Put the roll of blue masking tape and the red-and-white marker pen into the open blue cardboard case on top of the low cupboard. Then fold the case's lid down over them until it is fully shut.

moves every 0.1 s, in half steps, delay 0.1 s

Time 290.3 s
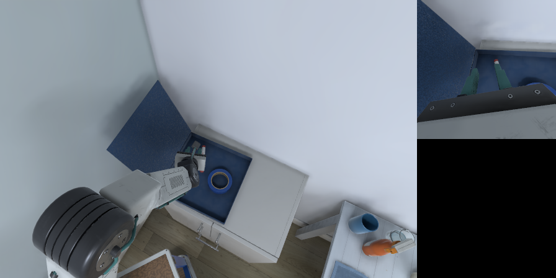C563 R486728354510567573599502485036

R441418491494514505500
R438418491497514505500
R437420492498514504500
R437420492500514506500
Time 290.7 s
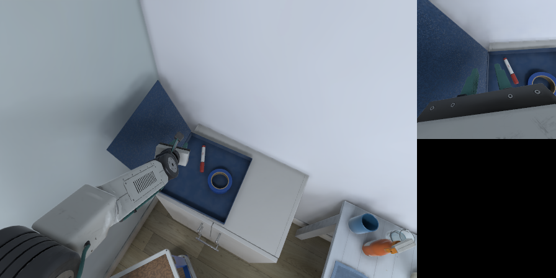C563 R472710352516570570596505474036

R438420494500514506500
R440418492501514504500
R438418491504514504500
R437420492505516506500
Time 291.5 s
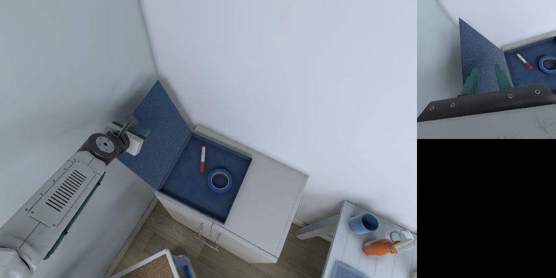C563 R441673350524567570588516455036

R430468517504498504500
R448488517500494503500
R472500511
R491502505500498500500
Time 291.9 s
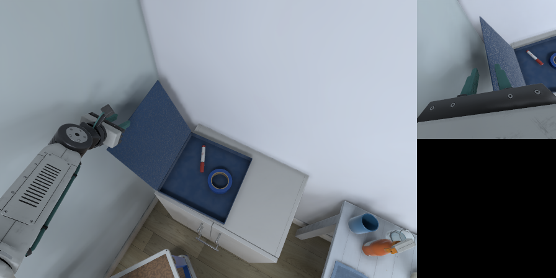C563 R432671353521567571589517457036

R499500501
hold
R501504499
R506526498
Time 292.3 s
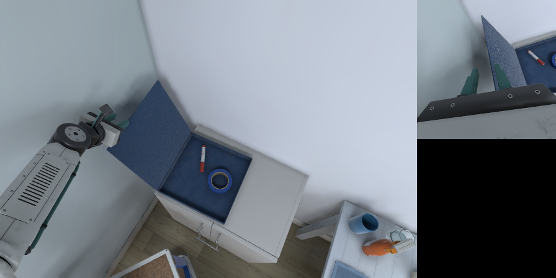C563 R432671353521567571589517457036

R512546495
R517550493
R522540489499502501500
R531516483500506500500
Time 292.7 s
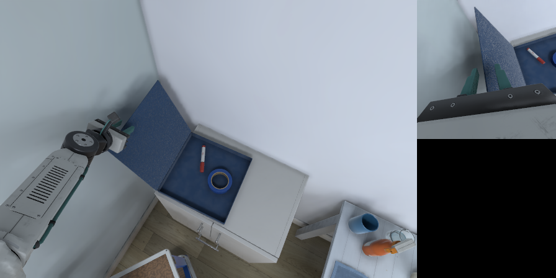C563 R435681351521568571588518457036

R541494480503508500500
R558482475506508500500
R574478472508506501500
R587478468511504501500
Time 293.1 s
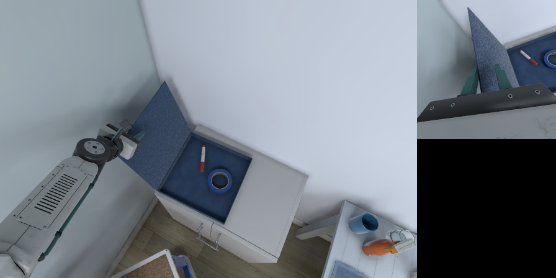C563 R450677345525564573586521453036

R596482466513504499500
R601490463513504499500
R603498465510504502500
R600508465507504502500
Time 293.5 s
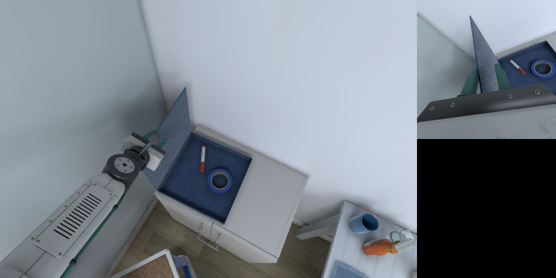C563 R469676338526558577585525453036

R600518465503504503500
R598528466501502504500
R594538467499502508500
R591548470498500510500
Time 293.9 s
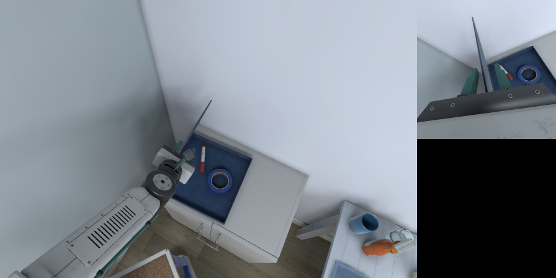C563 R491682331524558578583529452036

R588554473498498510500
R582560475498498513500
R578566476499496517500
R572574479499494520500
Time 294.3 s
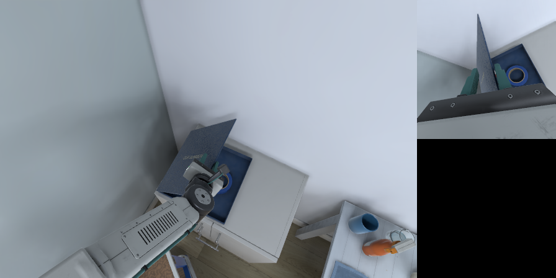C563 R509695325516561578581537454036

R566578481499492520500
R560582484499490520500
R557586486499490523500
R550590490500488524500
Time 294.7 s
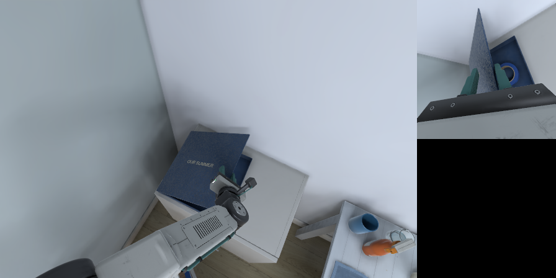C563 R523713321500563578577550459036

R544592493503486524500
R536592495503486521500
R526588496502490520500
R516576497499494514500
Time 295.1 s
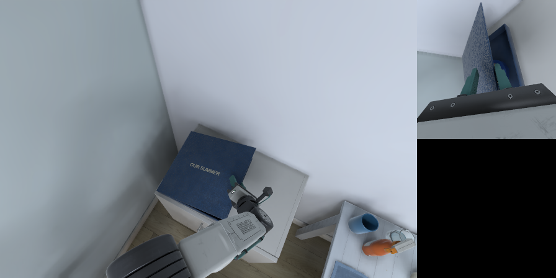C563 R531736320480560578569564468036

R511562498498496510500
R506550500498498507500
R504540499498500504500
R509530498
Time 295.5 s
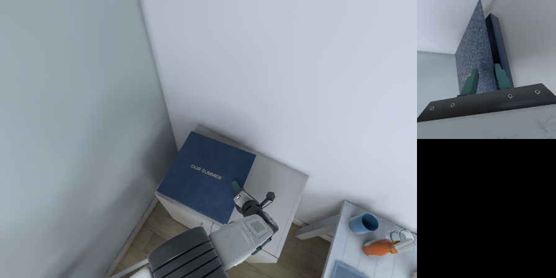C563 R533746319476560577567567468036

R516524494
R519522491
R520522490
R520520490
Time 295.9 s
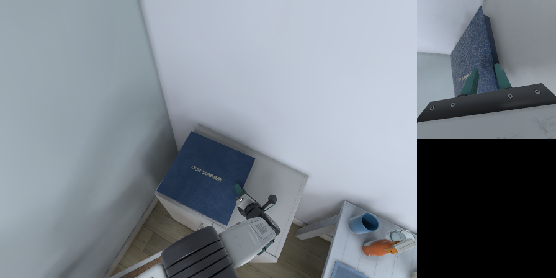C563 R537752317477560577567567468036

R519518488
R510510494
R504504499
hold
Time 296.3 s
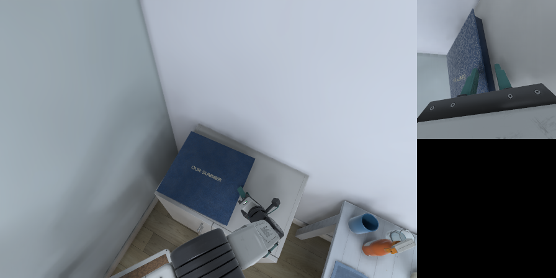C563 R540754316477560577567567468036

hold
R509482489
R521460479500500500540
R530438473500500500540
R527422476500500500540
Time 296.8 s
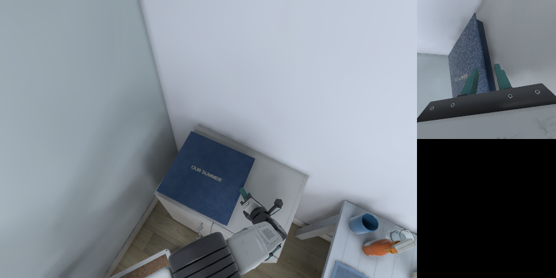C563 R544746312477560577567567468036

R519410483500500500540
R513410491500500500540
R507428496500500500533
R506450498
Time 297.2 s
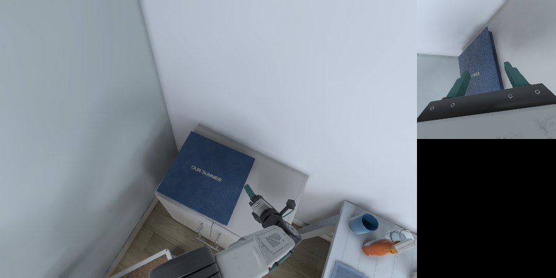C563 R547728310477560577567567468076

R504474499
hold
R500498500
hold
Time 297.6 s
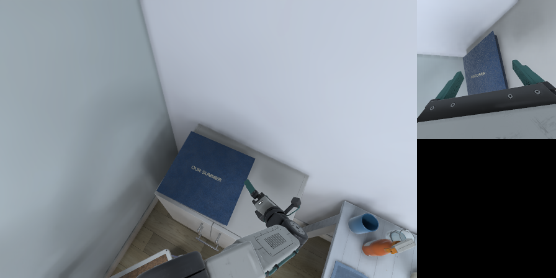C563 R547724310477560577567567468110

hold
hold
hold
hold
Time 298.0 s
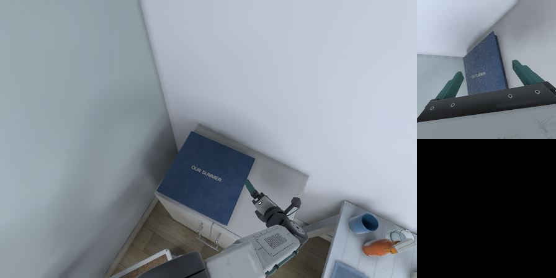C563 R547724310477560577567567468110

hold
hold
hold
hold
